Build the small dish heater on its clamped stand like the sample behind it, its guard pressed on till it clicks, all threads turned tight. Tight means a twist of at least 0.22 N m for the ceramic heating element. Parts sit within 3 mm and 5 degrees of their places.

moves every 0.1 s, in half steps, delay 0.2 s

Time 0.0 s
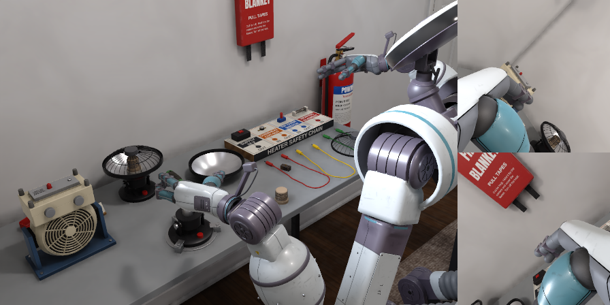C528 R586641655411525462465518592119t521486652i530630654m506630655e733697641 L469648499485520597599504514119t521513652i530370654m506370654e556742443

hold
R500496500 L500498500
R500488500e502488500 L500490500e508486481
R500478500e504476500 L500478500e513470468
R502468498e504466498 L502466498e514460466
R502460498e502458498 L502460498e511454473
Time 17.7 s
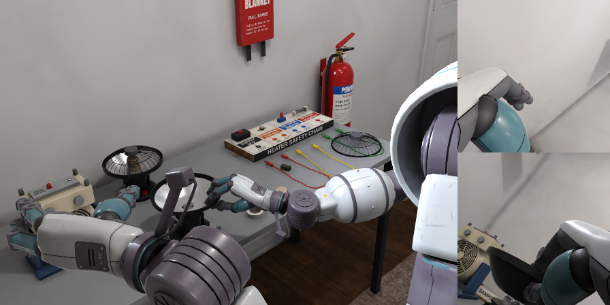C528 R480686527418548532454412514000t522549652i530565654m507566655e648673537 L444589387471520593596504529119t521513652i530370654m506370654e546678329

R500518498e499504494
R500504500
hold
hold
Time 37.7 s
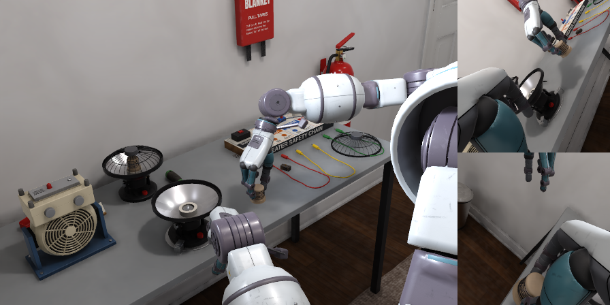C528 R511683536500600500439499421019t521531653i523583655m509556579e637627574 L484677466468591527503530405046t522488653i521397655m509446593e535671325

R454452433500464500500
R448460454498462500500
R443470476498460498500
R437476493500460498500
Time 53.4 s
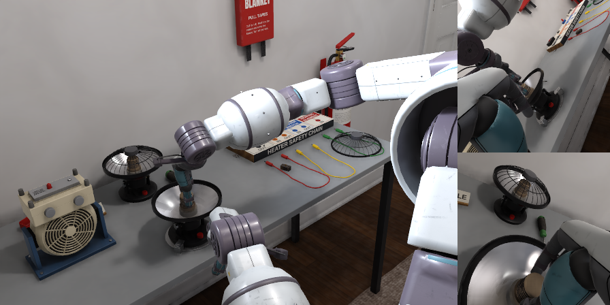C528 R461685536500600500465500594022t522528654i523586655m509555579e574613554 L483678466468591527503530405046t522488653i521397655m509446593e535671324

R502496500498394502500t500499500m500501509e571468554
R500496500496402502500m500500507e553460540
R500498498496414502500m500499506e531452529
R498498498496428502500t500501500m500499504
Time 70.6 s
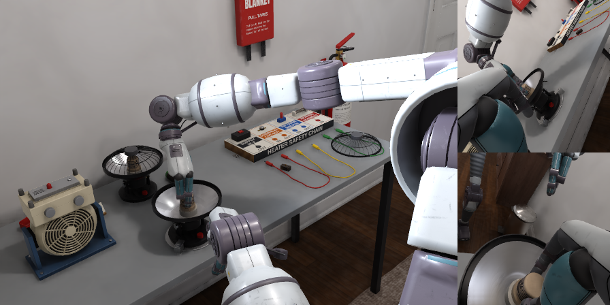C528 R461685535501600502510501400019t520530653i523584655m509555591e556606539 L483678465468591528503530405046t522488653i521397655m509446593e535671324

R502496502496598502500m500500496e611498588
R500496500498590502500t504517496i503482495m500500496e593478572
R500496500498582504500m500500496
R502496500498572504500e555464544
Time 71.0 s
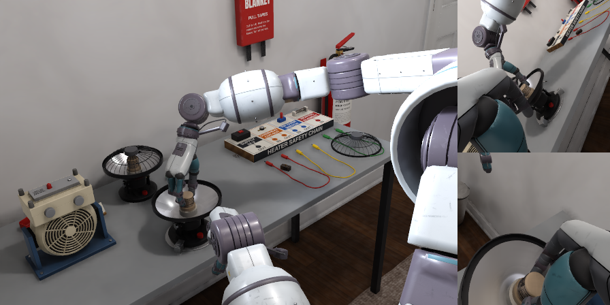C528 R461685536502600501451502413017t520532653i523584655m509554587e579609559 L484678466468591527503530405046t522488653i521397655m509446593e535670324

R502496498496564504500i502482495m500500496
R500496498498560502500
R502496498498558502500m500501497e518466518
R500496498500556500500e515488510
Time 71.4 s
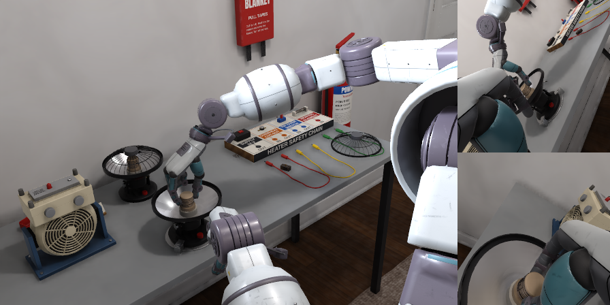C528 R461686536501600500411501454017t520532653i523584655m509554582e589602568 L483677466468591527503530405046t522488653i521397654m509446593e535670324

R500496498500556500500
R500496498500556500500
R502496498500562502500
R500496498500568502500
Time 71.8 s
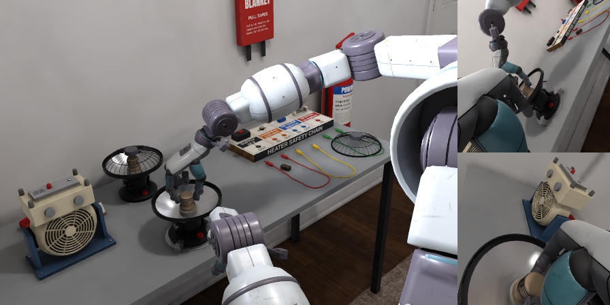C528 R461686536501600499400501492018t520532653i523584655m509555580e592599570 L483678466468591527503530405046t522488653i521397655m509446593e535671324

R500496500502574500500e482524486
R500498498502586500500
R500498498502600500500e447528462
R500498498502608500500
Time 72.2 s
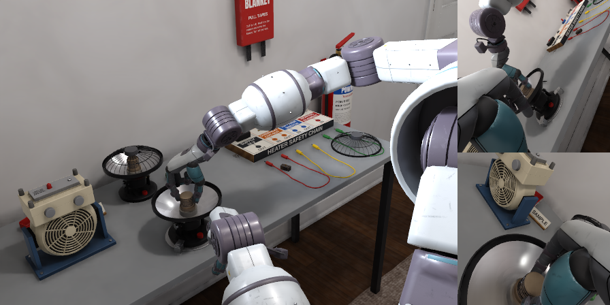C528 R461685536501600499408501540018t521532653i523584655m509555580e591602569 L484678466468591527503530405046t522488653i521397655m509446593e535671325

R498498500502610498500e420528437
R500500500502610498500
R500500500502606498500e417528421
R500500498504574498500
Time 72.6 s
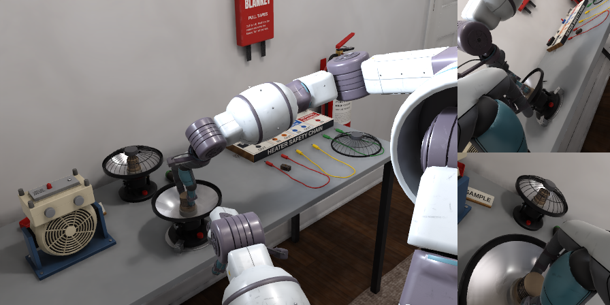C528 R461685536499600498452501588018t521531653i523584654m509555580e579609560 L484678466468591527503530405046t522488653i521397655m509446593e535671325

R500498498504534498500
hold
Rt504516496i502484496m500501499
Rt504510498i501490498
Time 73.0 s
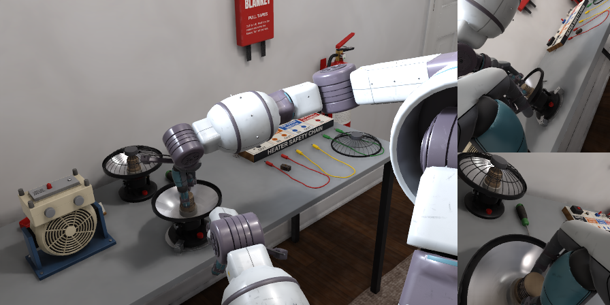C528 R461685536499600500502501600018t521531653i523583654m509555580e568613549 L483678466468591527503530405046t522488653i521397655m509446593e535671325

Rt503507499i500493499
R500500500500500498500t501504499i500496499
R500500502500498498500t500501500i501499500
R500498502500492498500t499500500i501500500
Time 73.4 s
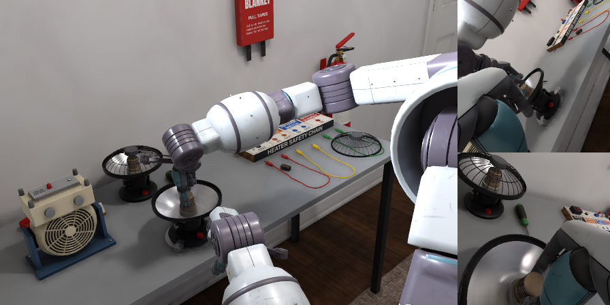C528 R461685536499600500502500600019t522531653i523584655m509556579e568613549 L484678466468591527503530405046t522488653i521397655m509446593e535671325

R500498502502478500500t499500500
R500500500500456500500t499500500i500500499
R500500500500430500500t499499500i499501500m500499501e550476553
R500498502500408500500t500496500i499504500
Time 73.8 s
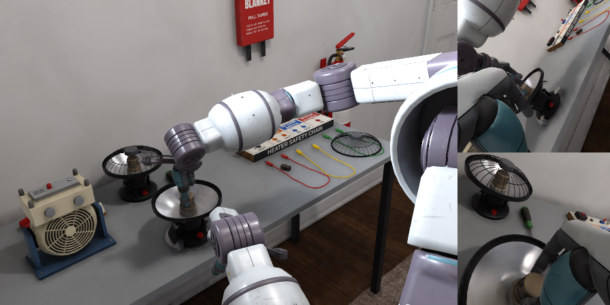C528 R461685536500600501491499600022t522529653i523585655m509556579e569613550 L483678466468591527503530405046t522488653i521397655m509446593e535671324

R500498502500396502500t500495500i499504500e578466570
R502498500498394502500
R502498500498396502500t500499500m500499506e571468554
R502498498496402502500i500501500m500500507e553460542
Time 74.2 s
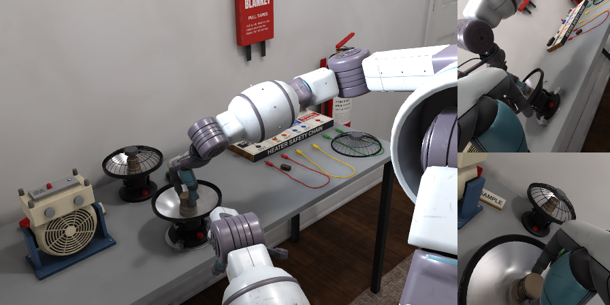C528 R461685536501600502433500574027t521525653i522589655m509555580e580607561 L484678466468591527503530405046t522488653i521397655m509446593e535671324

R500498500496414502500m500500507e534452530
R500498500496428502500m500500507
R500500500498434500500m500500506
R500500500498440500500e503478506
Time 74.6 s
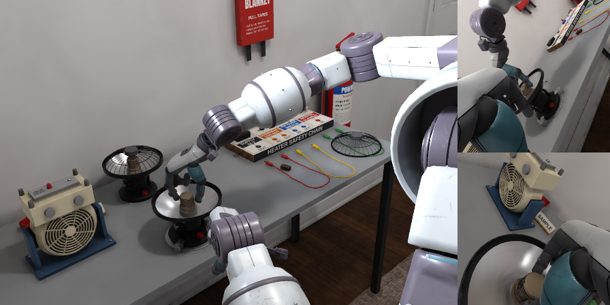C528 R461685536501600502402500518028t521525653i522590655m509555587e590599569 L484677466468591527503530405046t522488653i521397655m509446593e535671324

R498498502498444502500m500500502
R498498502496446502500
R500500502498446500500
R500500502498446500500e494552485
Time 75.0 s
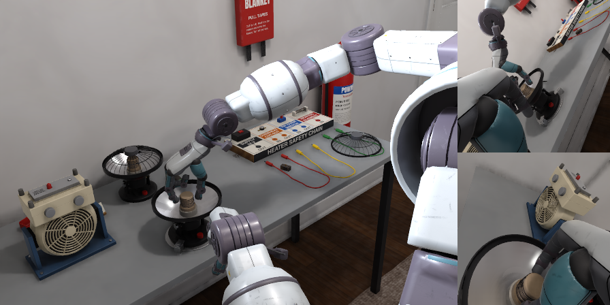C528 R461685536500600502403500476027t521525653i522590655m509554592e591594571 L484678466468591527503530405046t522488653i521397654m509446593e535671324

R500500500498442500500e489566477
R502502500500438500500m500500501
R502504500500432500500
R498500500502424500500
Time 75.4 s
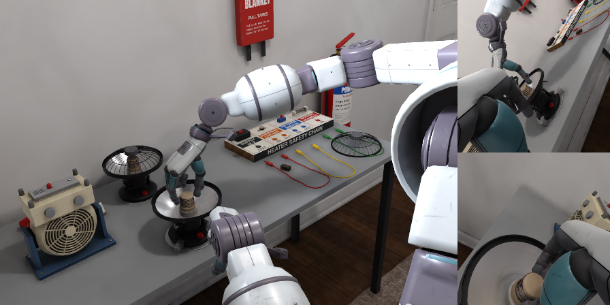C528 R461685536499600500420499440027t521525653i522590655m509554592e590604568 L484677466468591527503530405046t522488653i521397655m509446593e535670324

R498502498502414498500e415508439
R500502498502404498500
R500502500502396498500
R500502500504400498500e374476383
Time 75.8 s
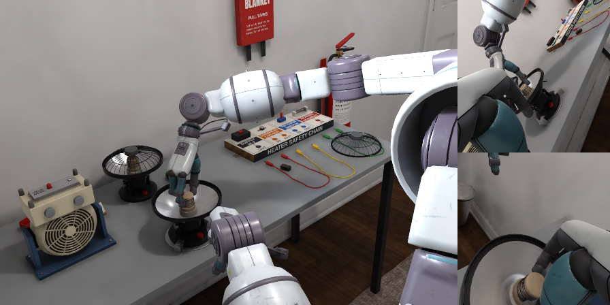C528 R461685536499600500457499410027t521525653i522590655m509554593e579610559 L484677466468591527503530405046t522488653i521397655m509446593e535671325

R498500498504408498500
R500498500504424498500
R502500498504456498500
hold
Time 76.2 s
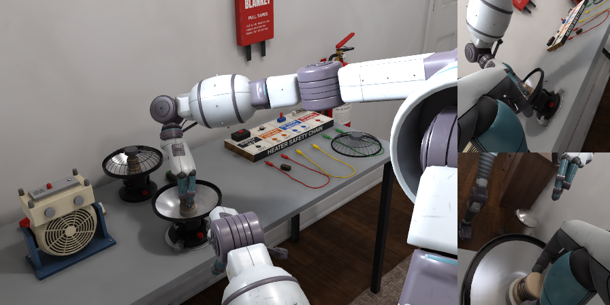C528 R461685536498600498524499403027t521525653i522590655m509554593e556607538 L483677466468591527503530405046t522488653i521397655m509446593e535671325

R501498506506498497500
R500498504
hold
hold
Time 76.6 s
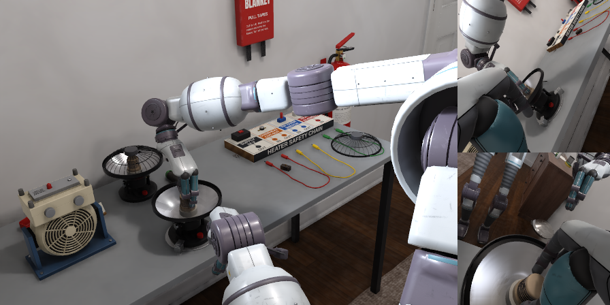C528 R462685536499600499543499410027t521525653i522590655m509554593e548605528 L484677466468591527503530405046t522488653i521397655m509446593e535671324

R498500498t500501500
R500502498502500498500t500505500i500496500
R500502498502504498500
R500500500502508500500t500505500i500496500
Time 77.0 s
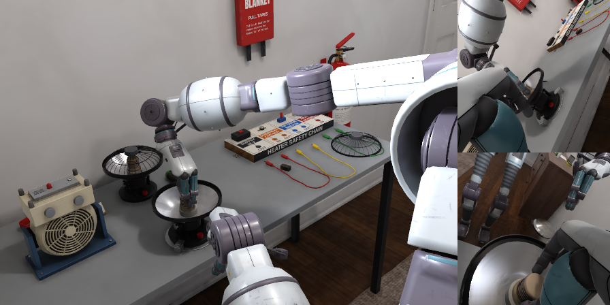C528 R461685535500600500543500410027t521525653i522590655m509554593e548605527 L483678465468591527503530405046t522488653i521397655m509446593e535671324

R500498502500522500500t500500499i501496500
R500498500498538500500t500499500i500496500
R500500502498564500500t500501500i500499500e577512596
R500500502498584500500t500507499i500496499m500500499
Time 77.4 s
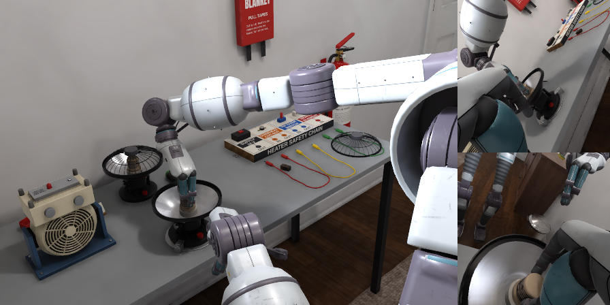C528 R461685535501600501533501405022t521528653i523585655m509554593e550606530 L483678465468591527503530405046t522488653i521397655m509446593e535671324

R502498504498598502500t501514497i501490497m500500496
R502498502498602502500t502520495i503483495e625516607
R500496502496598502500t503518496m500500496e609496590
R500496500496590504500i503483496m500500496e589476572
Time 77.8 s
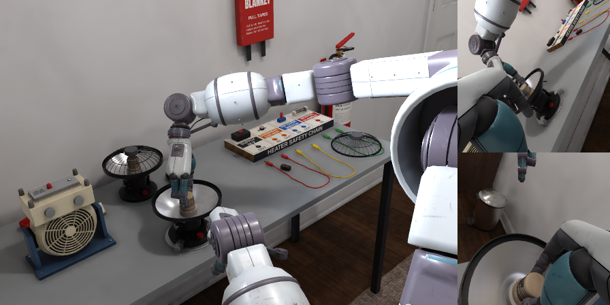C528 R461685535502600502474502403018t520531653i523584654m509554591e568609550 L484678466468591527503530405046t522488653i521397655m509446593e535670324

R500496500496582504500i502483496m500500496
R502496498498570504500m500500496
R500496498498562502500t503517496m500500496e534456530
R500496498498558502500
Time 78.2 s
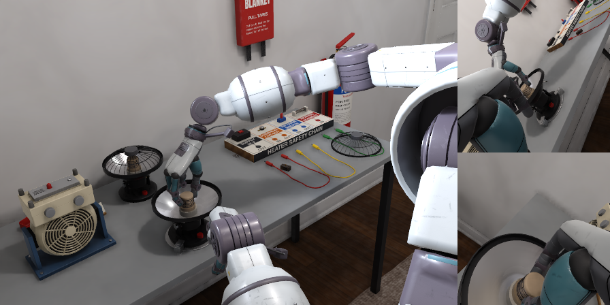C528 R461686536502600500423501436018t520531653i523584654m509554586e586605565 L483677466468591528503530405046t522488653i521397655m509446593e535671324

R500496498498556502500m500500496e516462516
R502496498500554502500e515488510
R500498498500554500500
R500498498500554500500t504517496m500501498
